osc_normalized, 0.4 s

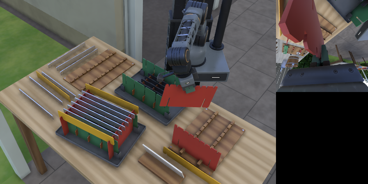R 558 -112 1071, -3 34 -94, -100 -9 0, 3. Base. Camera 1446 -340 1952, -70 1 -71, 1 100 0

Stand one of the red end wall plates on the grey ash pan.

[-0.280, -0.088, -0.015, 0.033, 0.041, 0.442, 1.00, 0.000, 0.000, 0.000]
